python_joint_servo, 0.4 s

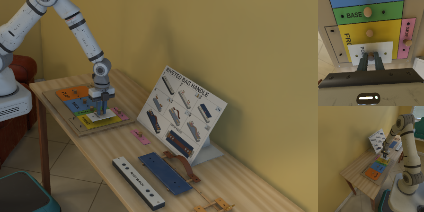R joints 49 34 115 0 31 -130, 374 -358 63, 0 0 -100, 99 -16 0, 17. Torso joints 501. Camera -551 -1620 955, 63 61 -47, 73 -68 9
arm.servo_j([0.851, 0.587, 2.011, 0.000, 0.545, -2.266])
arm.gripper.move(0.017)
torso.move(0.501)

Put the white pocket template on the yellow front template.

arm.servo_j([0.856, 0.618, 2.009, 0.017, 0.515, -2.285])
arm.gripper.move(0.000)
